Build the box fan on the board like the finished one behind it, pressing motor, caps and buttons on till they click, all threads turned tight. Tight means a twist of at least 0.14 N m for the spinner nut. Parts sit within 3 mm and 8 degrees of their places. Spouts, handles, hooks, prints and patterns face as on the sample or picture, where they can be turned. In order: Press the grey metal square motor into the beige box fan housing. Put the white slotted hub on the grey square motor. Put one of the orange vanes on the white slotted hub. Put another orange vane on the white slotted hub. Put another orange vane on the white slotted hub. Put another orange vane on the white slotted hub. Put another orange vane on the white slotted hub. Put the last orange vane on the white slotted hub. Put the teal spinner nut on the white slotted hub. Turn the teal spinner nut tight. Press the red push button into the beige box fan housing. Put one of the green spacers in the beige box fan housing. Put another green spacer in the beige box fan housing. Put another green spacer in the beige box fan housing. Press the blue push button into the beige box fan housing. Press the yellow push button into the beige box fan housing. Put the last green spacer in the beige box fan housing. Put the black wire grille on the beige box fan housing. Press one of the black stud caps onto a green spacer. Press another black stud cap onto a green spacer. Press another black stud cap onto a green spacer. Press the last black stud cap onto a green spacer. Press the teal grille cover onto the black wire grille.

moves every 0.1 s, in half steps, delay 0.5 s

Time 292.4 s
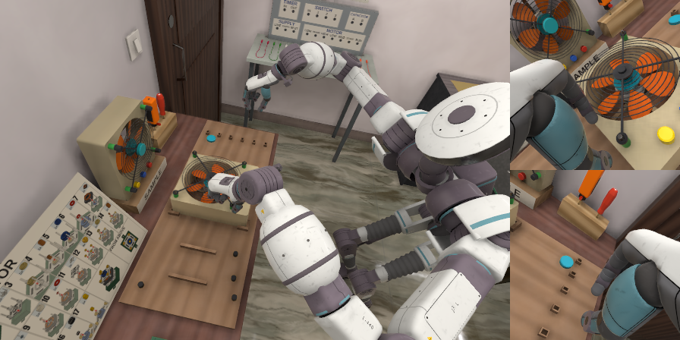C548 R516669491500600500402500520013t522534653i523582654m509554593e624650559 L494682372503600507586501449026t521477653i522415655m509446592e581653264

L520548452502500496500t501493499i501504499m500500499
L516550459502498496500t500498500i500498500m500499500
L511548474
L504540487503500499500i499495501m500500501
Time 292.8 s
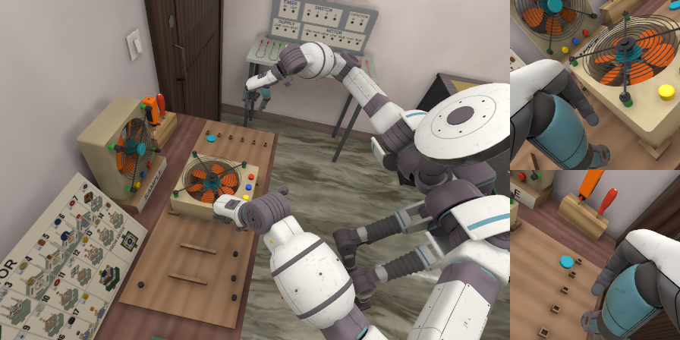C548 R516669491500600500402500520013t522534653i523582654m509554593e624650559 L499689359504599509586501449017t521470653i523420655m509446592e591657253

L501530494
L501522498e503504499
L499512502
hold
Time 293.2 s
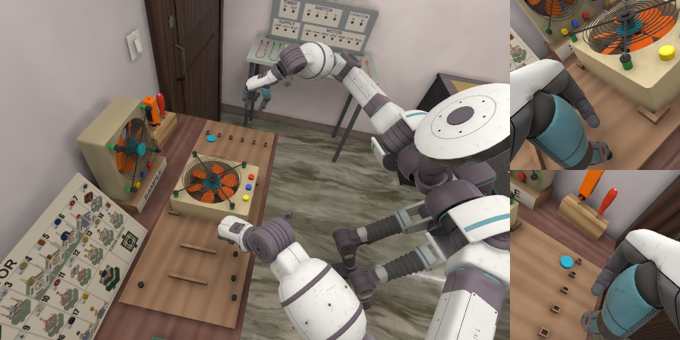C548 R516669491500600500402500520013t522534653i523582654m509554593e624650559 L504699348506599511587500450010t522465653i524423654m509446592e600663245

hold
hold
L501508498
L501516498
